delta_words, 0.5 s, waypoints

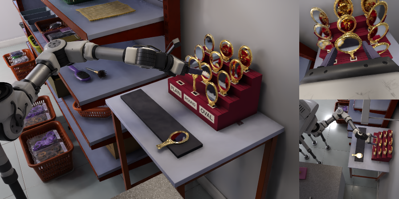R 126 539 1032, 78 46 44, 49 -1 -87, 79. Base. Camera 738, -4 55 84, 100 8 0

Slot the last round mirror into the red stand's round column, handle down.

R right 4 down 8 away 1 close 8 B500500500
